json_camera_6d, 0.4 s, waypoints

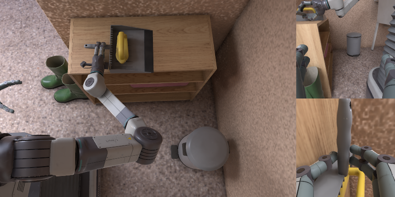R -226 -254 1113, 4 -85 52, 1 -52 -86, 18, tips 0 -22 145, 12 15 146, -12 13 146. L -661 -11 1120, 99 12 5, -11 97 -20, 126, tips 0 75 145, 12 -74 147, -12 -74 147. Camera 1676, 2 -27 -96
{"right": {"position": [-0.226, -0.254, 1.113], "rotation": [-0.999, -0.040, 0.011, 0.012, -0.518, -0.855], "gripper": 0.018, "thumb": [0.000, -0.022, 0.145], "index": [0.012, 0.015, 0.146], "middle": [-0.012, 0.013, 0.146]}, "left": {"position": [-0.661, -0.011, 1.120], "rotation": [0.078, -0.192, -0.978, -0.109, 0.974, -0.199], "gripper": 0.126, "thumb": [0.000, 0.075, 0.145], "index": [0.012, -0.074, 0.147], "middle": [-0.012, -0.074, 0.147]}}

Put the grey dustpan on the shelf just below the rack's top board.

{"right": {"position": [-0.225, -0.253, 1.105], "rotation": [-0.998, -0.031, 0.048, -0.028, -0.467, -0.884], "gripper": 0.002, "thumb": [0.000, 0.011, 0.128], "index": [0.012, -0.010, 0.135], "middle": [-0.012, -0.012, 0.134]}, "left": {"position": [-0.660, -0.011, 1.120], "rotation": [0.078, -0.191, -0.979, -0.109, 0.974, -0.199], "gripper": 0.126, "thumb": [0.000, 0.075, 0.145], "index": [0.012, -0.074, 0.147], "middle": [-0.012, -0.074, 0.147]}}
